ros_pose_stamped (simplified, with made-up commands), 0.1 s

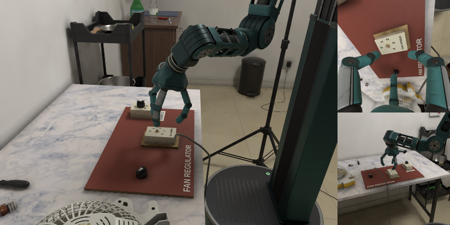R 422 264 809, 16 12 -98, -69 72 -2, 75, tips 0 -45 152, 40 23 153, -40 23 152. Camera 349 942 1186, 8 -88 -47, -100 -9 1
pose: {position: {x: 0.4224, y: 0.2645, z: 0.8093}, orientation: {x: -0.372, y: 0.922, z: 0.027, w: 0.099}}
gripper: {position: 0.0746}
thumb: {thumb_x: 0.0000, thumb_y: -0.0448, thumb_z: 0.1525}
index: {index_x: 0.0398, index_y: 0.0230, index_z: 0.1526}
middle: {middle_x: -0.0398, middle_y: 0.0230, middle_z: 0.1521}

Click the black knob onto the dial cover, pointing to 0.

pose: {position: {x: 0.4289, y: 0.2972, z: 0.8450}, orientation: {x: -0.521, y: 0.830, z: 0.029, w: 0.196}}
gripper: {position: 0.0521}
thumb: {thumb_x: 0.0000, thumb_y: -0.0328, thumb_z: 0.1525}
index: {index_x: 0.0288, index_y: 0.0170, index_z: 0.1526}
middle: {middle_x: -0.0298, middle_y: 0.0170, middle_z: 0.1521}
